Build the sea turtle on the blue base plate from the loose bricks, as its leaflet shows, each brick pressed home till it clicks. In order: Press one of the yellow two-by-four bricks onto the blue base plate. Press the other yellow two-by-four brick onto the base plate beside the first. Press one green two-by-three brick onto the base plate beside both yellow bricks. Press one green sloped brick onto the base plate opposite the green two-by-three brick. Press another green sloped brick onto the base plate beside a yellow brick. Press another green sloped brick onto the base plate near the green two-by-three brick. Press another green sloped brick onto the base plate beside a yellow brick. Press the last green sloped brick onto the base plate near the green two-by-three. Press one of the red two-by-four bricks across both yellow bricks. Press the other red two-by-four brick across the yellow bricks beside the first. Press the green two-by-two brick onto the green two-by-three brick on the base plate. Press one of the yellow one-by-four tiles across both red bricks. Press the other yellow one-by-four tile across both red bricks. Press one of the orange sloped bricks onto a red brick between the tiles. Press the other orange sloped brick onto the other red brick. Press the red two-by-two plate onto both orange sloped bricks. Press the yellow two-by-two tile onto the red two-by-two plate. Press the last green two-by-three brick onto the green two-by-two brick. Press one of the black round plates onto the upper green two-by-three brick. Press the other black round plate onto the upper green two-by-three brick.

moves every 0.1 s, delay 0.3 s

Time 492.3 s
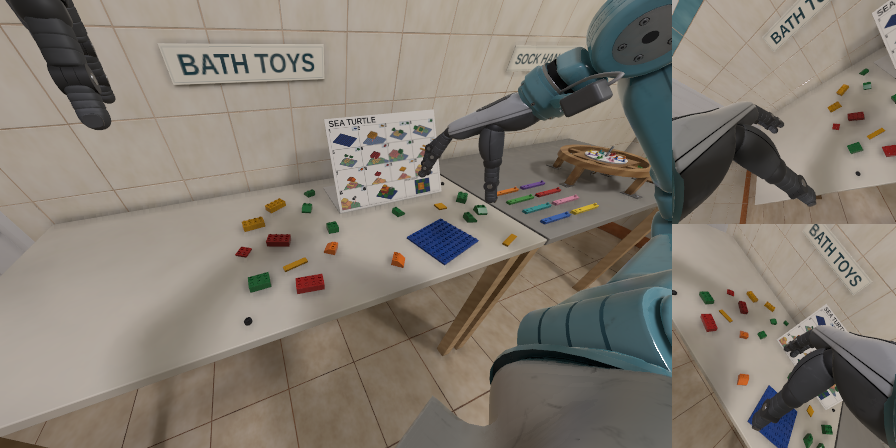C537 R549544336500600500437500578096t515488623i521606624m504606625e614544299 L449507302500600500563500423096t515512623i521394624m504394625e423485228

hold
R500498500 L500498500
R501494499e498499504 L501493499e499500504
R501488499e497495506 L502487498e498498507
R500482499e498487505 L501482499e500493506
R500478499e498482504 L501478499e503489504
R500474500e498479505 L500474499500500501500e505487504
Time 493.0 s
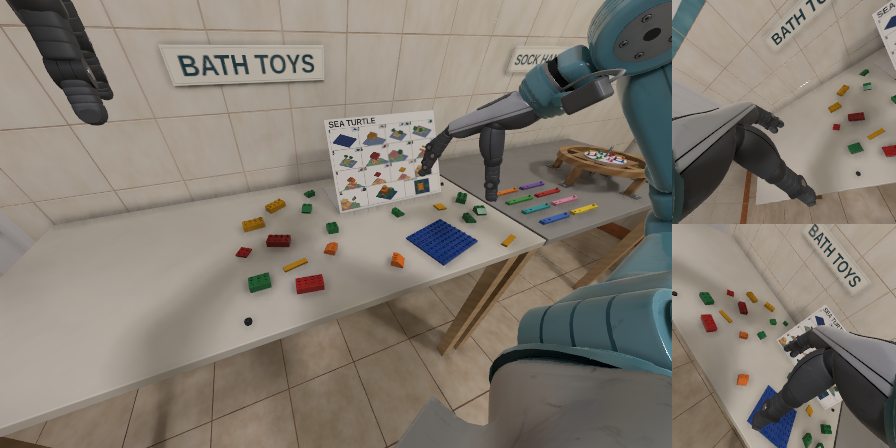C537 R549543336500600500437500577096t515488623i521606624m504606625e613546300 L448506302500600500563500423096t515512623i521394624m504394625e423487229

R500473500501500500500e498478504 L500474500e506486503
R501477500e500479501 L500477501e505485502
R500479500e501479499 L500480500e504485500
R500480500e501479500 L500480500e504485500
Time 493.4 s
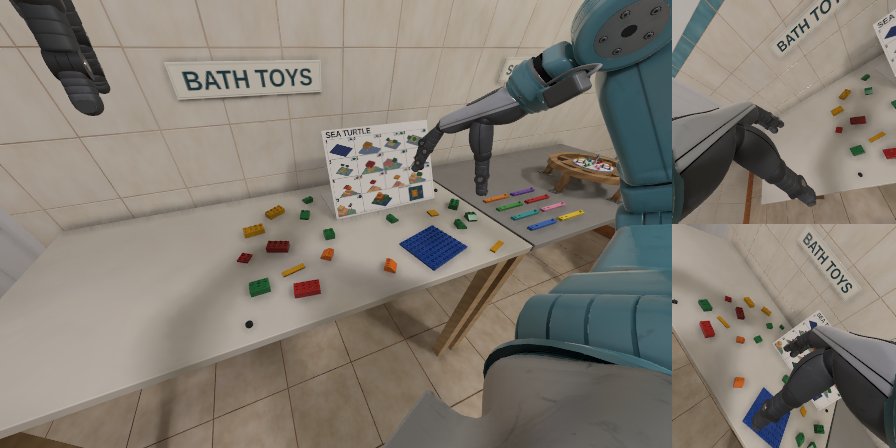C537 R546542340500600500437500577096t515488623i521606624m504606625e609548306 L446505305500600500563500423096t515512623i521394624m504394625e421492235

R500481500e501480499 L500481500e503485500
R500478500e501478499 L500478501e504484500
R499478500e501477499 L500478500e504483500
R500477500e501476499 L500478500e505483500
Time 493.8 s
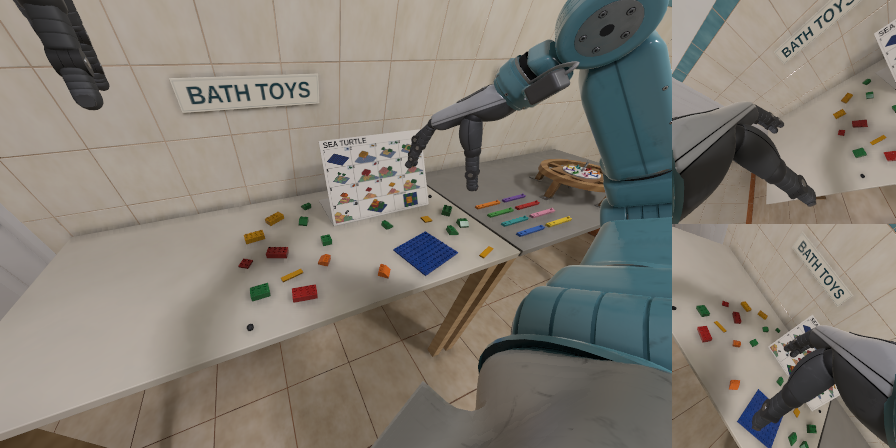C537 R544542343500600501437499577096t515488623i521606624m504606625e607547310 L443505308499600500563500423096t515512623i521394624m504394625e421494238

R500478500e501477499 L499478501e505484500
R500480501e501479499 L500480501e504485501
R500480501e501478499 L500480501e503484501
R499479500e501477499 L500479501e504484501
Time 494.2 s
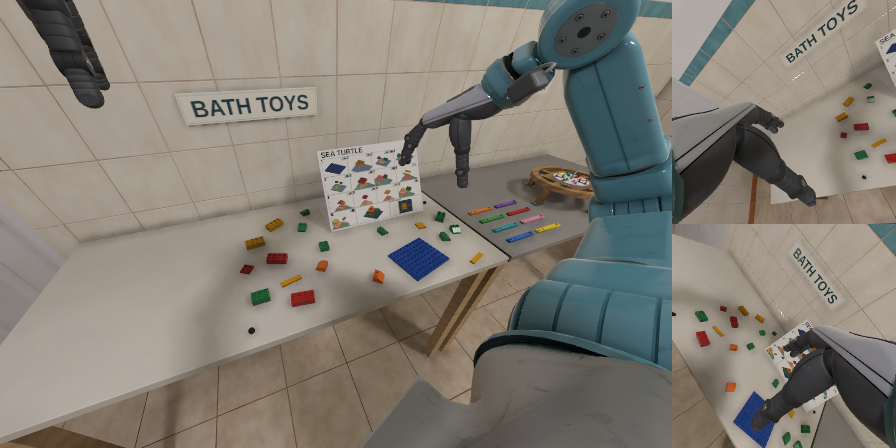C537 R541542346500600501437499577096t515488623i521606624m504606625e605547312 L441505311499600500563500423096t515512623i521394624m504394625e421497241

R499478500e501477499 L499479500e504484501
R500479501499500500500e500478500 L499480500e504485502
R500483501e501481499 L499483501500500499500e502488503
R500488500e501486498 L500488502e501491504
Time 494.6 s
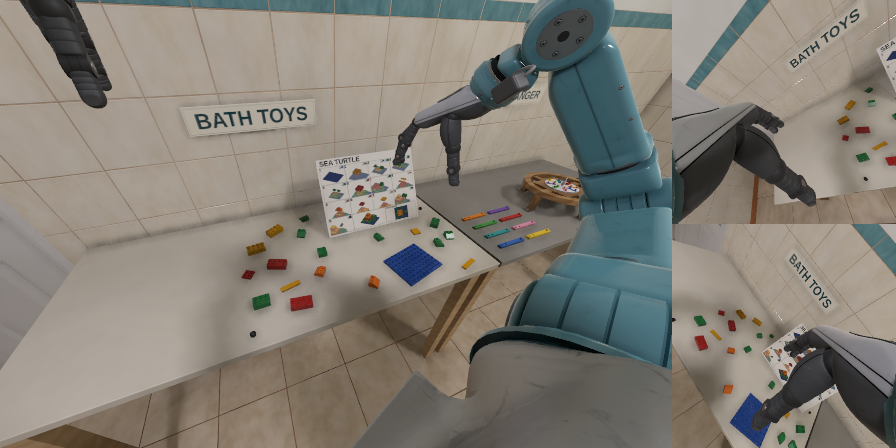C537 R539543349500600501437499577096t515488623i521606624m504606625e603546315 L438506314499600500563500423096t515512623i521394624m504394625e421499245

R499494500e500493500 L500494501e501498505
Re498499502 Le501503504
hold
hold
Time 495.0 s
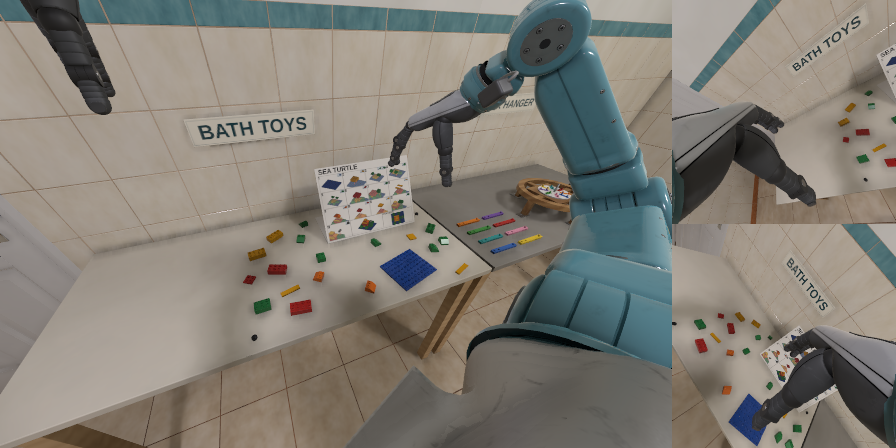C537 R538545350500600500437500577096t515488623i521606624m504606625e602548316 L437508316500600500563500423096t515512623i521394624m504394625e420503248

hold
hold
B502499500
B510497498
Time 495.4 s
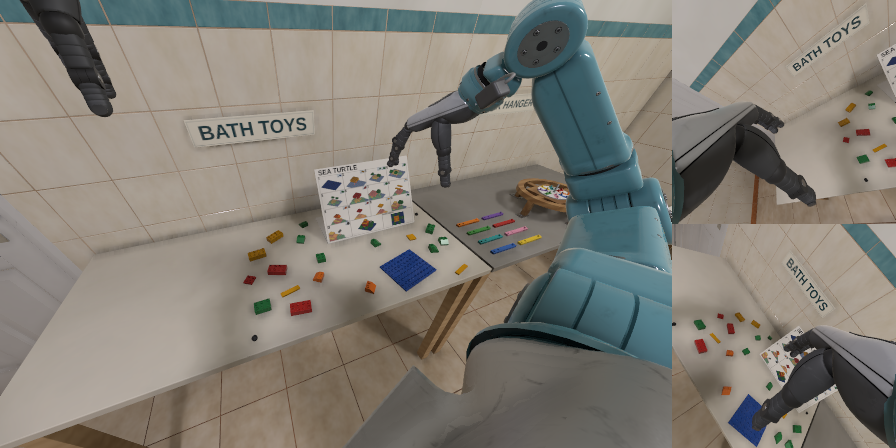C537 R537545350500600500437500577096t515488623i521606624m504606625e601547316 L437508316500600500563500423096t515512623i521394624m504394625e420503248

B522494496
B534490495
B544487493
B552485492
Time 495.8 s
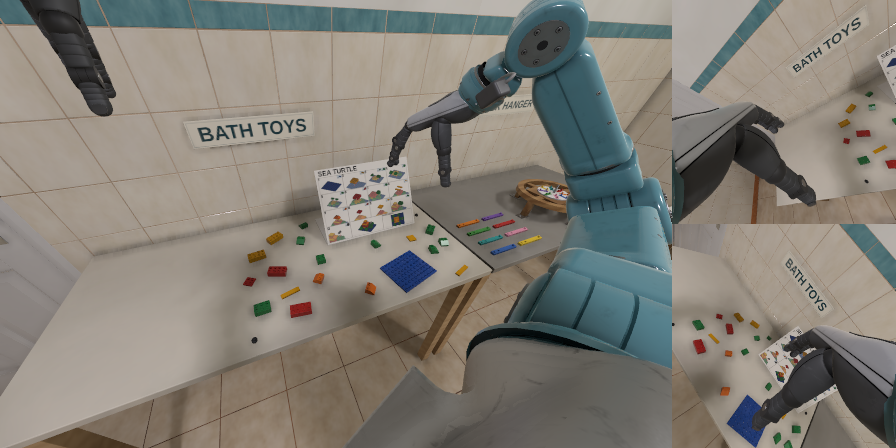C537 R537544351500600500437500577096t515488623i521606624m504606625e601548316 L437508316500600500563500422096t515512623i521394624m504394625e420504248

B557484491
L499500501 B558483491
B557483491
B554484491
